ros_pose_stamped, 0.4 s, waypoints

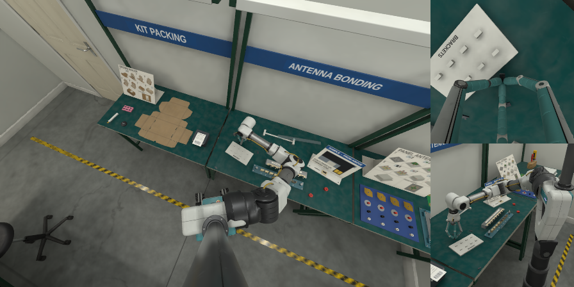R 523 -317 41, 1 0 -100, 89 -46 0, 3, tips 0 -8 199, 8 5 199, -6 3 198. Base. Camera 40 -18 1160, 41 -6 -91, -16 -99 0
pose: {position: {x: 0.5230, y: -0.3168, z: 0.0411}, orientation: {x: 0.853, y: 0.522, z: 0.003, w: 0.000}}
gripper: {position: 0.0030}
thumb: {thumb_x: 0.0000, thumb_y: -0.0077, thumb_z: 0.1989}
index: {index_x: 0.0078, index_y: 0.0053, index_z: 0.1987}
middle: {middle_x: -0.0057, middle_y: 0.0034, middle_z: 0.1983}
base: {forward: 0.0000, left: 0.0000, turn_left: 0.000}

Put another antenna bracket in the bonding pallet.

pose: {position: {x: 0.4064, y: -0.3263, z: 0.0517}, orientation: {x: 0.713, y: 0.701, z: -0.001, w: 0.001}}
gripper: {position: 0.0011}
thumb: {thumb_x: 0.0000, thumb_y: -0.0066, thumb_z: 0.1986}
index: {index_x: 0.0064, index_y: 0.0038, index_z: 0.1982}
middle: {middle_x: -0.0060, middle_y: 0.0030, middle_z: 0.1982}
base: {forward: 0.0001, left: 0.0000, turn_left: 0.000}
